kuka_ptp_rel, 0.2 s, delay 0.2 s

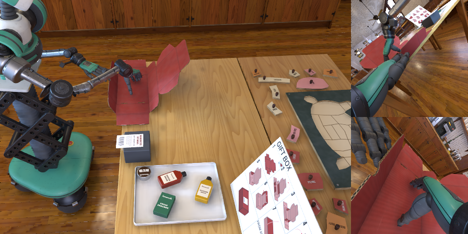R joints 65 23 -68 75 79 -55 -45, 562 10 817, 16 0 -99, 13 99 2, 96, tips 14 -13 123, 21 106 124, 2 107 126, -13 107 121, -28 103 103. L joints -25 11 -15 136 18 -47 -19, 358 62 805, 30 -20 -93, -79 50 -36, 29, tips 55 -104 74, 27 -143 97, 5 -151 104, -16 -139 103, -40 -122 86. Torso joints 246. Base. Camera 715 -1466 1892, 4 75 -66, 100 -6 -1

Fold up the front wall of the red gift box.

R: PTP_REL {A1 -0.17, A2 -0.15, A3 -0.05, A4 -0.34, A5 0.05, A6 0.15, A7 -0.24}
R: GRIP(90.1)
R: SET_middle({middle_x 1.8, middle_y -1.8, middle_z -0.1})
L: PTP_REL {A1 9.66, A2 0.03, A3 -3.61, A4 -4.33, A5 -3.90, A6 -10.10, A7 8.43}
L: GRIP(29.7)
L: SET_middle({middle_x 0.0, middle_y 1.5, middle_z 0.4})
L: SET_ring({ring_x -0.4, ring_y -2.3, ring_z -2.7})
SET_torso({t1 1.6})
